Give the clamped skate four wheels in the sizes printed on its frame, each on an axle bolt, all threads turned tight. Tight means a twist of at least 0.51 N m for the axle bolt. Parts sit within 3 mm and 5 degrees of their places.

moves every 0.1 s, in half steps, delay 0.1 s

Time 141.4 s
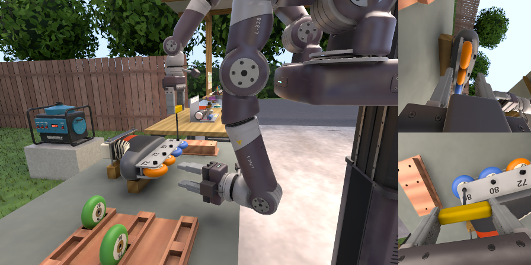C515 R478535456499600500471500404084e527427451 L488569389415501552499400500042e523501360

R502506499498534501500
R502504499500538500500
R502500499500540500500
R504500499500542500500
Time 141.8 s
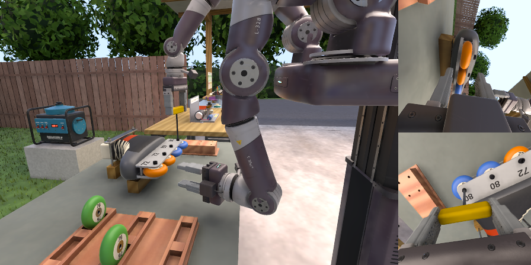C515 R478536456499600500451499413084e527427451 L487569389415501552499400500042e523501360

R504500499499554502500
R502500499498568501500
R502500499500576500500
R502500499500576500500
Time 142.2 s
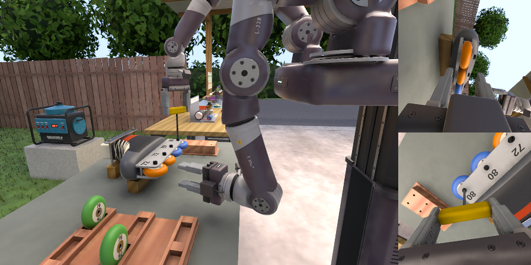C515 R478536456498600500421499438084e527427451 L488569389415501552499400500042e523501360

R502500499501576502500
R502500499498578501500
R502500499498578501500
R502500499500576500500
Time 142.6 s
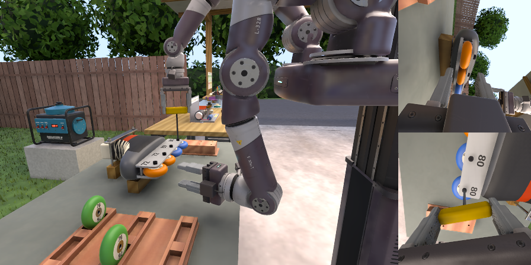C515 R478536456499600501401499489084e527427451 L488569389415501552499400500042e523501360

R502500499500562500500
R502500499501548502500
R502500499501536502500
R502500499500526500500
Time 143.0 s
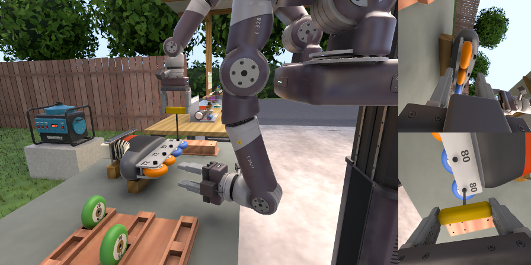C515 R478536456499600501405499532084e527428451 L488569389415501552499400500042e523501360

R502500499500516500500
hold
hold
R502500499501496502500
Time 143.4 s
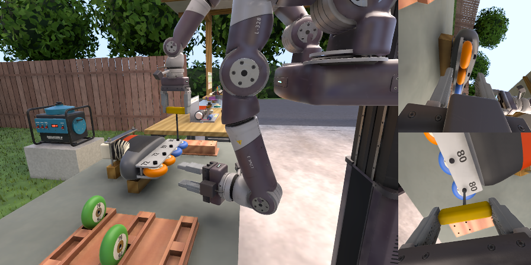C515 R478536456499600501408499538084e526428451 L488569389415501552499400500042e523501360

R502498501501484502500
R503484503500486500500
R500472513500486500500
R495472547502464499500
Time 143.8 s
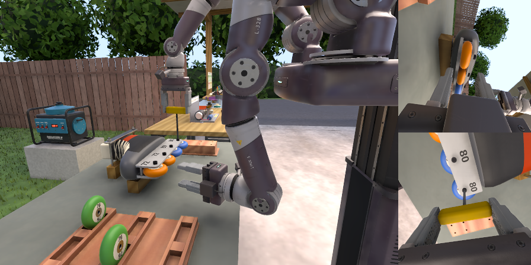C515 R478535456499600500405499531084e527427451 L488569389415501552499400500042e523501360

R493484581502434499500
R491498601500406500500
R489510603500388500500
R490522599501380502500
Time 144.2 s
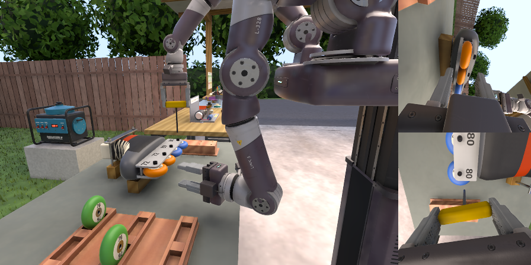C515 R476532470499600500401499489084e527427459 L488569389415501553499400500042e523501360

R491532595501380502500
R491546588502382501500
R493556580502390501500
R496560557502420501500
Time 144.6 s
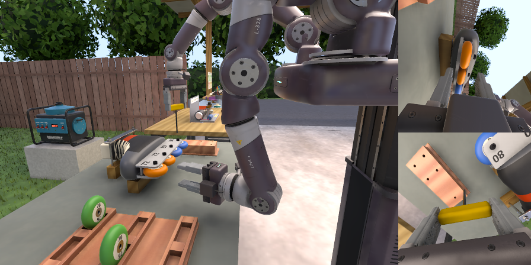C515 R474538490499600499443499418084e524436471 L488569389415501553499400500042e523501360

R498556534502454501500
R500534513
R502512501501494502500
R501498498
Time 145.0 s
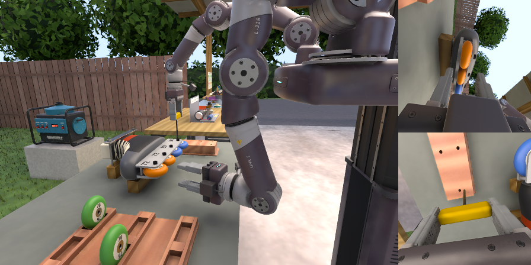C515 R473550499499600500480499402084e522446476 L488569389415501553499400500042e523501360

R501496498500500500500
hold
hold
hold
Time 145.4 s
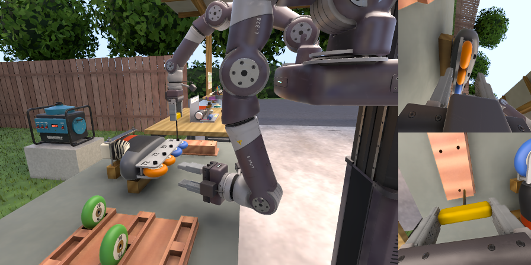C515 R473550499499600500480499402084e522447476 L488569389415501552499400500042e523501360

hold
R504498505
R504500513
R505502517
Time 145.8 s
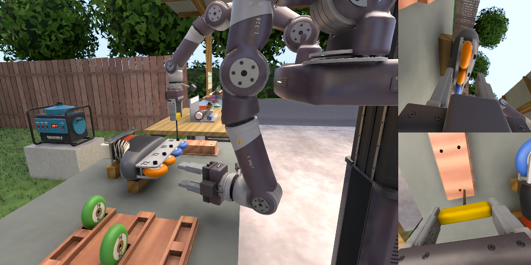C515 R473550499499600500480499402084e522447477 L488569389415501552499400500042e523501360

R507506515
R504510507502502499500
R502512501
R501512498
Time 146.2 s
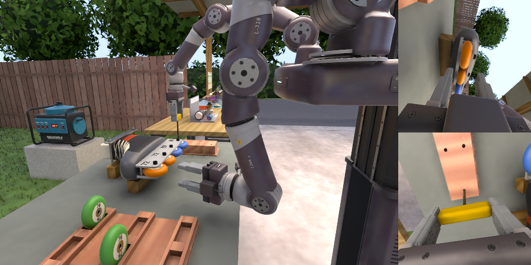C515 R474552502499600500480500402084e522448478 L488569389415501552499400500042e523501360

R501512498
hold
R502500499
hold
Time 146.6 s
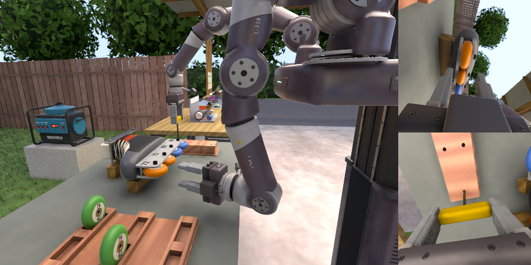C515 R474554502499600500479500402084e521451478 L488569389415501552499400500042e523501360

hold
R502514499
R502530499
R502538499
R502534499
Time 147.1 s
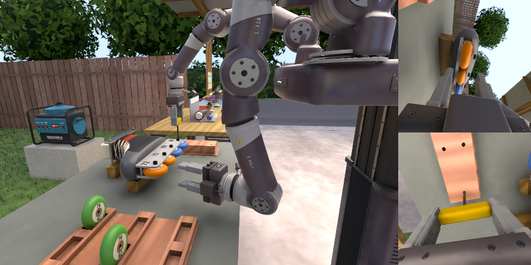C515 R474557502499600500479500402084e521453479 L488569389415501552499400500042e523501360

R501520498
R501506498500500500510
hold
hold
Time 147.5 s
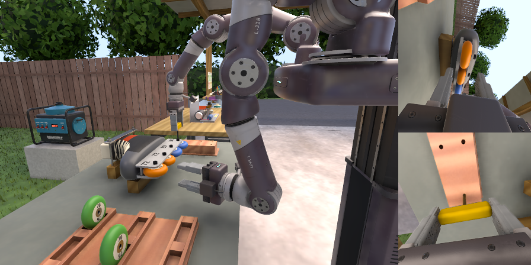C515 R474562502500600500479500402084e520457479 L488569389415501552499400500042e523501360

hold
R502494499
R502474499
R502450499
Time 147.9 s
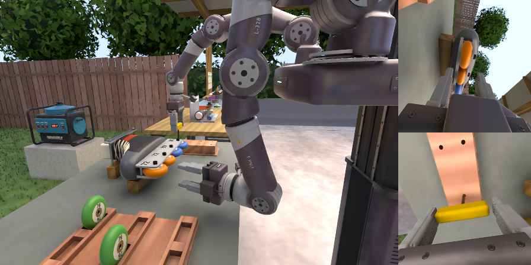C515 R474562502500600500479500402094e520457479 L488569389415501552499400500042e523501360

R502432499
R504428499
R504434499
R501450498
